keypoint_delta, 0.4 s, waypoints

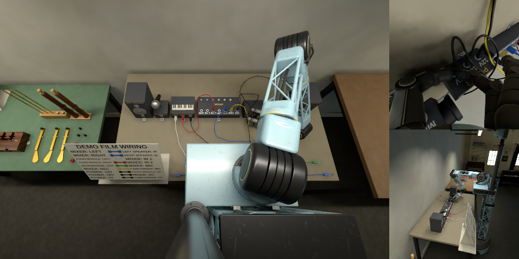R 439 1074 497, -52 65 55, -78 -62 0, 4, tips 0 -15 158, 30 103 172, 0 13 160, -30 103 172. Base. Head 0 69. Camera 1106, 0 93 36, 100 0 0

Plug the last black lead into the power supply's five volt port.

R496504484513511498487490498t500491499i500522484m500509500r500522485 B500500499 E500499
